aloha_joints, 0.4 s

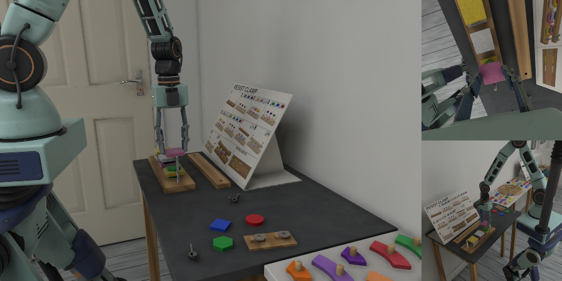R joints -16 26 25 127 -22 31 -44, 329 232 118, 1 -1 -100, 98 22 0, 55. Torso joints 379. Base. Camera 355 -714 386, 9 96 -26, 99 -10 -3
[-0.287, 0.461, 0.431, 2.214, -0.389, 0.536, -0.777, 0.40, 0.379, 0.000, 0.000, 0.000]

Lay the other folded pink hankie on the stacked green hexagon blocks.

[-0.325, 0.506, 0.395, 2.229, -0.431, 0.470, -0.734, 0.36, 0.380, 0.000, 0.000, 0.000]
